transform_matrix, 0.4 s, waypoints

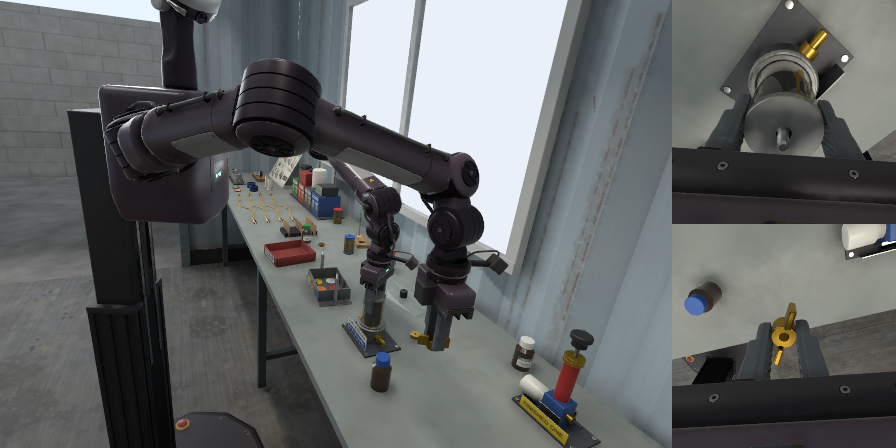R 580 -325 243, 0 0 -100, 19 -98 0, 20. L 535 2 111, 0 0 -100, -57 -82 0, 57. Base. Camera 356 -852 626, 7 94 -32, 100 -4 7
right matrix: 0.982 0.190 0.004 0.580 0.190 -0.982 -0.002 -0.325 0.003 0.002 -1.000 0.243; gripper: 0.020
left matrix: 0.819 -0.574 0.001 0.535 -0.574 -0.819 -0.001 0.002 0.001 0.000 -1.000 0.111; gripper: 0.057
base: 0.000 0.000 0.000

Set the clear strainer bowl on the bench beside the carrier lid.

right gripper: 0.001
left matrix: 0.819 -0.574 0.000 0.534 -0.574 -0.819 0.002 0.003 -0.001 -0.002 -1.000 0.116; gripper: 0.047
